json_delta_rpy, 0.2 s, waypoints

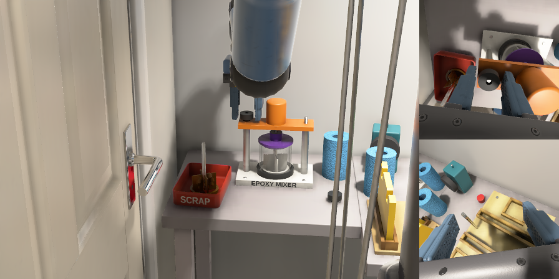R 581 -234 196, 60 49 -63, 63 -78 -1, 94. L 621 294 144, 0 0 -100, -6 -100 0, 38. Base. Camera -775 181 666, 91 13 -38, 13 -99 -1

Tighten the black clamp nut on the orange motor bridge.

{"left": {"position": {"x": 0.0, "y": 0.0, "z": -0.1}, "rotation": {"roll": 0.0, "pitch": 0.0, "yaw": -0.1}, "grip": 0.00}}
